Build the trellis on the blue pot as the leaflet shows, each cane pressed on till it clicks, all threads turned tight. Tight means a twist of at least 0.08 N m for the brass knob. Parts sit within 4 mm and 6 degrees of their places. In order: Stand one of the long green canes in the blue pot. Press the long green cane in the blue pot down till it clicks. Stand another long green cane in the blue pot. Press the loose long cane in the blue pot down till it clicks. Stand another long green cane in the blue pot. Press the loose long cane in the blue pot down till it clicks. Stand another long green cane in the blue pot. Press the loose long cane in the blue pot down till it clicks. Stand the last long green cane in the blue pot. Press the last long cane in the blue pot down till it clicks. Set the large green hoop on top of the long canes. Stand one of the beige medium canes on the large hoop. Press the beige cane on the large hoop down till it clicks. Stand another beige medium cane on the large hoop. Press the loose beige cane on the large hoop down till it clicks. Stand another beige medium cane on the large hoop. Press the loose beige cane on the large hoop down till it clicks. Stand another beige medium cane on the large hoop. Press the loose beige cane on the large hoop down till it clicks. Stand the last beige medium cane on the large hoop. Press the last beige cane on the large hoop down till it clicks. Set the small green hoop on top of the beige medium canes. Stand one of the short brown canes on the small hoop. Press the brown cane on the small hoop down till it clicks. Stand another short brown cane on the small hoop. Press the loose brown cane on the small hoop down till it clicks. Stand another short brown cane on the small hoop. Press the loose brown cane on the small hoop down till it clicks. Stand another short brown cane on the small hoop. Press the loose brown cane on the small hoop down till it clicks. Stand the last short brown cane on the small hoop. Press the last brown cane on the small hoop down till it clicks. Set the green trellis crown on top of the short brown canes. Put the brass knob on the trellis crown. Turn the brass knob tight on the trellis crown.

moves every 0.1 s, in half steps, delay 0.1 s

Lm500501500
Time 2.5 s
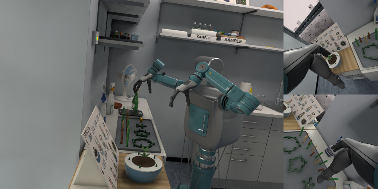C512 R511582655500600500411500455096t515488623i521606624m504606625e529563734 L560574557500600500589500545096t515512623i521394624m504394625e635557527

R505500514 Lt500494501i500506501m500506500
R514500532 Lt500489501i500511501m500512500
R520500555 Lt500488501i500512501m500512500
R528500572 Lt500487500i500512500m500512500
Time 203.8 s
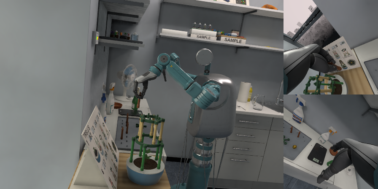C512 R543569749500600500400500508096t515488623i521606624m504606625e597563799 L506568546499600499589501545003t515464626i522445625m504447623e586559540

L543470406499482498500
L545472405500482500500
L545470405500484500500
L545470405499486498500
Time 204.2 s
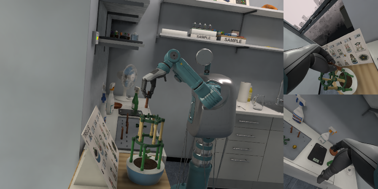C512 R543569749500600500400500508096t515488623i521606624m504606625e597563799 L515561526500600499582501557003t515464626i522445625m504447623e593557538

L543472406499486498500
L541480410499488498500
L539492417497490500500
L526516444497494500500
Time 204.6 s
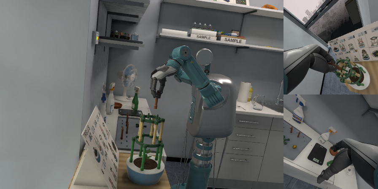C512 R543569749500600500400500508096t515488623i521606624m504606625e597562799 L525556504501600499576500565003t515464626i522445625m504447623e595555537

L513532471500496500500
L505526489500498500500
hold
hold
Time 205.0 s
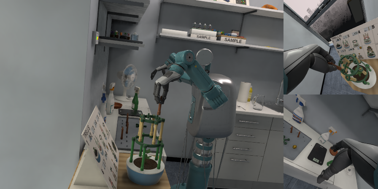C512 R543569749500600500400500508096t515488623i521606624m504606625e597563799 L527561500501600499575500566003t515464626i522445625m504447623e599556536

hold
hold
L500506500502500496500
L500512500502500493500
L499516498501500494500
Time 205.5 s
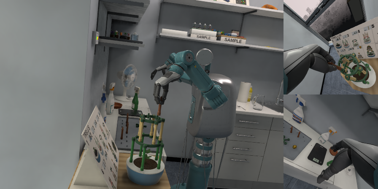C512 R543569749500600500400500508096t515488623i521606624m504606625e597562799 L527562500503600500575498566003t515464626i522445625m504447623e598556536

L500516500500500497500
L502516499
L500516500
L500510500
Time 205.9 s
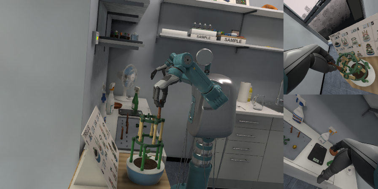C512 R543569749500600500400500508096t515488623i521606624m504606625e597562799 L527565500504600500575497566003t515464626i522445625m504447623e599556536

hold
hold
Lt499497499i500503499m500504498
L500498500t500499500i500501500m500501500
L500496500t500501500i500499500m500499500
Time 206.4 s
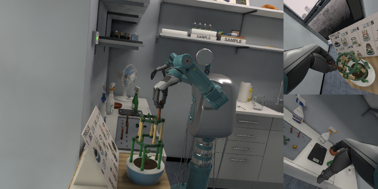C512 R543569749500600500400500508096t515488623i521606624m504606625e597562799 L527566500504600500575497566004t515465626i522445625m504448623e600557536

Li500498500m500498500
L500496500t500501500i500498500m500498500
Lt500502500i500497500m500497500
L500496500t500506499i500494500m500493500
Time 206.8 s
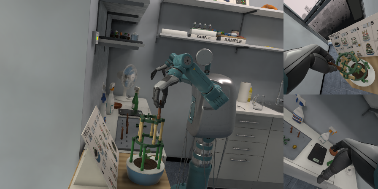C512 R543569749500600500400500508096t515488623i521606624m504606625e597562799 L527565500504600500575497566007t515466626i522442625m504445623e600556536

L500494500t500505499i499494500m500492501
L501488502498500507500t500502499i499497500m500495502
L503482500495500514500
L504482499495500511500
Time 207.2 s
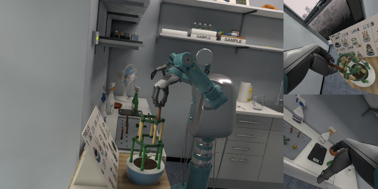C512 R543569749500600500400500508096t515488623i521606624m504606625e597563799 L527563500501600499575500566018t515470625i521437625m504438625e602556535

L500484500
L498490501t500499499
hold
Lt500499500
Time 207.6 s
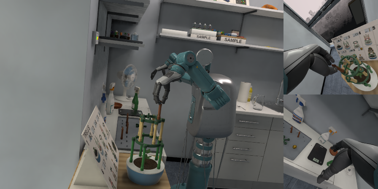C512 R543569749500600500400500508096t515488623i521606624m504606625e597563799 L527560500498600498575503566017t515469624i521437625m504438625e602556535

hold
hold
Lt500495500i500504500m500505500
Lt500494500
Li500504500m500505500
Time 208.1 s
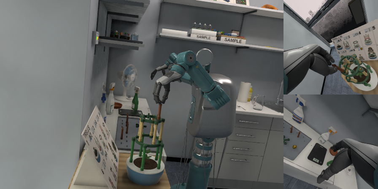C512 R543569749500600500400500508096t515488623i521606624m504606625e597562799 L527560500498600498575503566012t515467625i521439625m504440625e602556535

Lt500495500i500504500m500505500
Lt500495500i500504500m500505500
Lt500495500i500505500m500505500
Lt500499500i500501500m500500499
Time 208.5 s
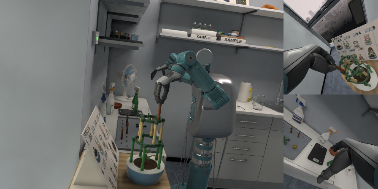C512 R543569749500600500400500508096t515488623i521606624m504606625e597562799 L527560500498600498575503566002t515462625i521443625m504446625e602556535

Lt500496498i500502499m500500499
L499502498
L499504498t501494498i500504499m500502500
L500508500t501495499m500503500
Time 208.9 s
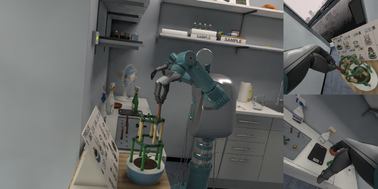C512 R543569749500600500400500508096t515488623i521606624m504606625e597562799 L527560500498600498575503566000t515460624i521444625m504446625e602556535

L500516500
L499522498500500500500m500501500
L498528497
L498532497
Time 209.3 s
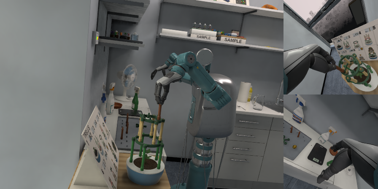C512 R544569749500600500400500508096t515488623i521606624m504606625e597562799 L528561500496600497575505566000t515461625i521446625m504449624e604556535

L496534495
L495534496
L494536495
L495530496
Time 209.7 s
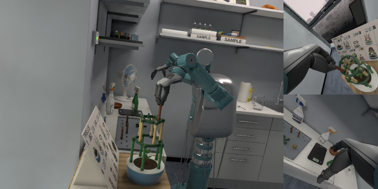C512 R544569749500600500400500508096t515488623i521606624m504606625e597562799 L528562500496600496575506566000t516461625i521446625m504449623e605556535

L493520498
L494510499
L497502500
L497498500
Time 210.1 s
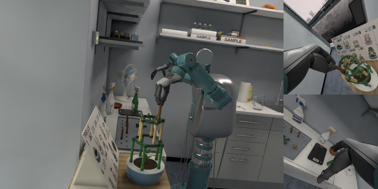C512 R543569749500600500400500508096t515488623i521606624m504606625e597563799 L528562500497600497575504566000t516461625i521446625m504449623e603556535

L497498500
hold
hold
Lt500498499i500501499
L498498501t500501500i500501500
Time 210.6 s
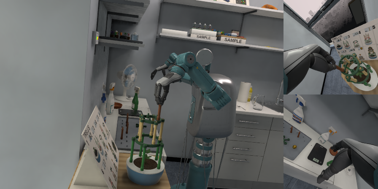C512 R543569749500600500400500508096t515488623i521606624m504606625e597562799 L528562500498600497575503566000t516460625i522445625m504449624e603556535

Li500499500m500499500
L500496500t500501500i500498500m500498500
Lt500502500i500497500m500497500
L500496500t500503500i500497500m500496500
